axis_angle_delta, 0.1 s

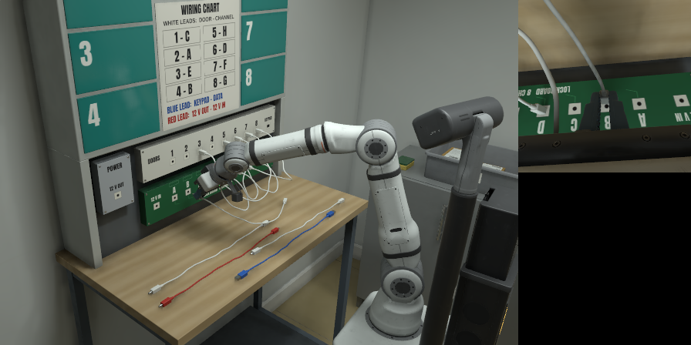R 653 172 117, 68 -5 -74, 7 100 0, 11. Base. Camera -236 1134 774, 52 -75 -41, -81 -58 2

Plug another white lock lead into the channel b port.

position: 0.2 0.0 0.0; rotation: 0.22 -0.01 0.98 0.1; gripper: 0.0
base: 0.0 0.0 0.0
